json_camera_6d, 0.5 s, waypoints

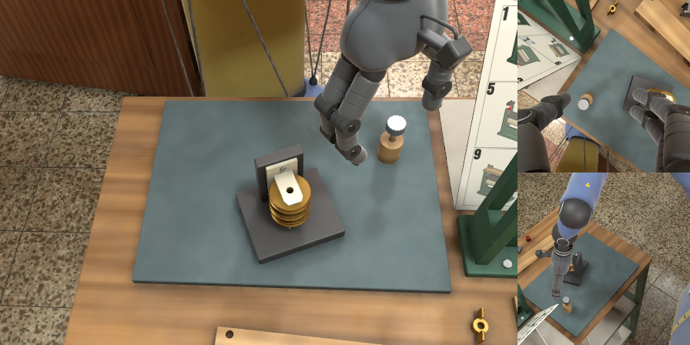R 152 -61 589, 16 62 77, -86 46 -20, 96, tips 0 -64 177, 15 55 178, -15 55 178. Camera 642, -7 -51 -86
{"arm": {"position": [0.152, -0.061, 0.589], "rotation": [0.479, 0.636, -0.605, -0.864, 0.464, -0.196], "gripper": 0.096, "thumb": [0.000, -0.064, 0.177], "index": [0.015, 0.055, 0.178], "middle": [-0.015, 0.055, 0.178]}}

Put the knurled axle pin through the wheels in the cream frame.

{"arm": {"position": [0.179, -0.081, 0.631], "rotation": [0.540, 0.711, -0.451, -0.839, 0.492, -0.231], "gripper": 0.058, "thumb": [0.000, -0.046, 0.177], "index": [0.015, 0.032, 0.178], "middle": [-0.015, 0.032, 0.178]}}
